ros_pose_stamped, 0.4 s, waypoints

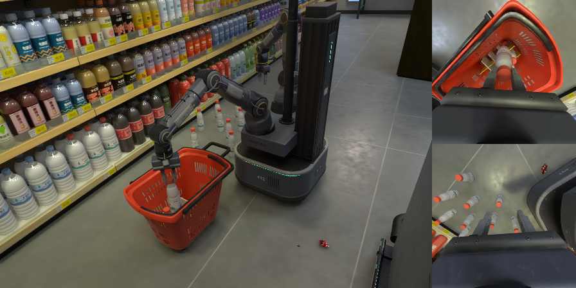R 321 -339 483, 0 -1 -100, -87 50 0, 58. L 145 751 433, 0 -1 -100, 70 72 -1, 30. Base. Camera -654 1373 1198, 55 -65 -52, -79 -61 -8
right_pose: {position: {x: 0.3208, y: -0.3390, z: 0.4830}, orientation: {x: 0.500, y: -0.866, z: 0.003, w: 0.002}}
right_gripper: {position: 0.0579}
left_pose: {position: {x: 0.1446, y: 0.7510, z: 0.4334}, orientation: {x: 0.376, y: 0.926, z: -0.004, w: 0.000}}
left_gripper: {position: 0.0301}
base: {forward: 0.0000, left: 0.0000, turn_left: 0.000}

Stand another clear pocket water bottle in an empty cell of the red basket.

right_pose: {position: {x: 0.3208, y: -0.3393, z: 0.4828}, orientation: {x: 0.500, y: -0.866, z: 0.003, w: 0.002}}
left_pose: {position: {x: 0.1443, y: 0.7509, z: 0.3052}, orientation: {x: 0.376, y: 0.927, z: 0.000, w: -0.001}}
left_gripper: {position: 0.0241}
base: {forward: -0.0001, left: 0.0000, turn_left: 0.000}
